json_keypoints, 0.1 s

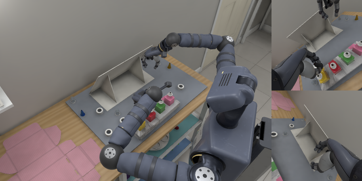R 489 -350 1111, 0 0 -100, 100 9 0, 41, tips 15 19 124, 24 75 126, 6 75 126, -10 40 66, -21 39 59. L 425 -111 1058, -6 -7 -100, -88 48 2, 11, tips 16 -34 124, 24 -60 125, 7 -60 125, -10 -42 56, -22 -42 51. Base. Camera 159 584 1985, 28 -61 -74, -91 -42 1
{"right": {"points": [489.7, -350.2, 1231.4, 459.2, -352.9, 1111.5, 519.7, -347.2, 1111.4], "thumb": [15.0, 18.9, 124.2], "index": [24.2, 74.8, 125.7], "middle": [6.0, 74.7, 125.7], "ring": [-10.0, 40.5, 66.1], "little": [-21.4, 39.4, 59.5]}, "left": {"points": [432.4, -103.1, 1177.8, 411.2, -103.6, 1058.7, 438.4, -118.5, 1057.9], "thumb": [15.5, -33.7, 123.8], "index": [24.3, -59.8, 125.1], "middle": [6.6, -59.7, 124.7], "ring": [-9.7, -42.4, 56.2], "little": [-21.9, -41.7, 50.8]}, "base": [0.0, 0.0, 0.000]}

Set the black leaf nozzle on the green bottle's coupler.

{"right": {"points": [489.8, -350.1, 1231.7, 459.2, -352.8, 1111.8, 520.0, -347.0, 1111.7], "thumb": [15.1, 18.3, 124.2], "index": [24.2, 74.9, 125.7], "middle": [5.9, 75.1, 125.7], "ring": [-10.0, 40.4, 65.5], "little": [-21.2, 39.5, 59.5]}, "left": {"points": [411.1, -149.0, 1180.5, 394.1, -152.1, 1061.3, 410.2, -164.1, 1061.0], "thumb": [16.6, -45.2, 120.3], "index": [22.5, -52.9, 123.0], "middle": [6.1, -54.8, 122.9], "ring": [-9.8, -41.7, 56.8], "little": [-21.5, -41.6, 51.1]}}
